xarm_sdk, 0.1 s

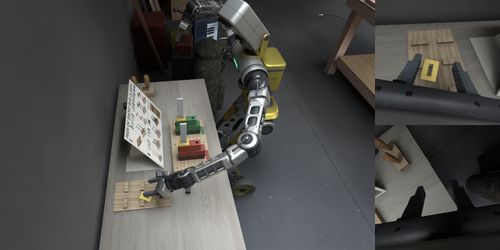R 385 -358 331, 40 -15 -91, -34 -94 0, 49. L 592 520 83, 81 -20 -55, -30 -95 -9, 59. Base. Camera 463 1091 1102, -6 -67 -74, -100 9 -1
right.set_servo_cartesian([385.3, -358.4, 331.5, 179.9, -25.0, -19.9])
right.set_gripper_position(377)
left.set_servo_cartesian([591.8, 519.9, 83.1, -170.5, -55.8, -25.2])
left.set_gripper_position(454)
base.move(0.0, 0.0, 0.0)

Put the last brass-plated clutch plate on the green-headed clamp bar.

right.set_servo_cartesian([385.3, -358.6, 331.4, 179.8, -25.0, -20.0])
left.set_servo_cartesian([596.5, 531.7, 67.6, -169.9, -56.8, -27.5])
base.move(-0.1, -0.1, 0.0)
